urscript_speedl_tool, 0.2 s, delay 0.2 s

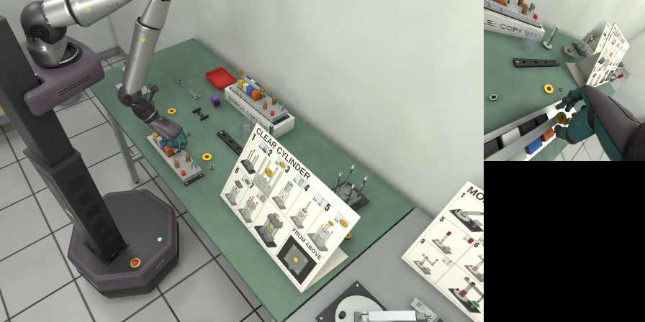R -244 919 887, 1 100 -2, 96 -2 -29, 34, tips 15 22 124, 24 71 125, 6 72 125, -10 41 65, -22 39 59. Base. Camera 1009, 0 75 66, 100 0 0

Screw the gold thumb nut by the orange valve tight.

speedl(in_tool([0.000, 0.000, 0.000, -0.02, 0.05, -2.07]), a=5)
rq_move(163)
set_thumb([0.000, 0.000, 0.000])
set_index([0.000, 0.000, 0.000])
set_middle([0.000, 0.000, 0.000])
set_ring([0.000, 0.000, 0.000])
set_little([0.000, 0.000, 0.000])
set_base([0.000, 0.000, 0.00])
